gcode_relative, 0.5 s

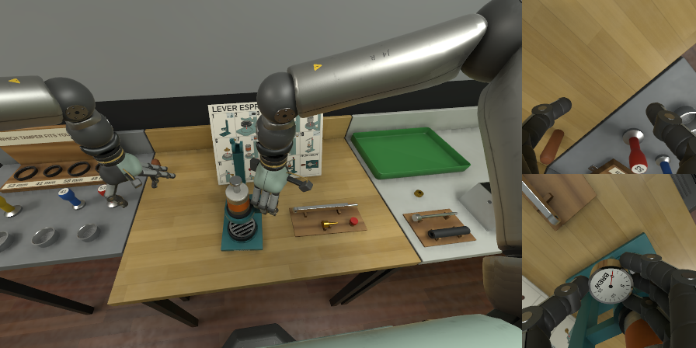R 455 -78 172, 0 0 -100, -83 56 0, 39, tips 0 -28 145, 23 19 145, 0 29 147, -23 20 145. L 547 304 147, 3 1 -100, -64 77 -1, 74, tips 0 47 145, 23 -102 129, 0 -45 146, -23 -101 131. Base. Camera 135 -9 642, 66 -9 -74, -13 -99 0

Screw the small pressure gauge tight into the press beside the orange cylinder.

T1 G91 G1 X-0.1 Y0.0 Z0.2 A0.0 B0.2 C21.7 S42.3
T1 M100 (thumb) 0.0 -7.8 1.3
T1 M100 (index) 0.0 -0.7 -1.0
T1 M100 (middle) 0.0 6.5 1.1
T1 M100 (ring) 0.0 1.1 0.1
T2 G91 G1 X0.0 Y0.0 Z0.0 A0.0 B0.0 C0.0 S74.8
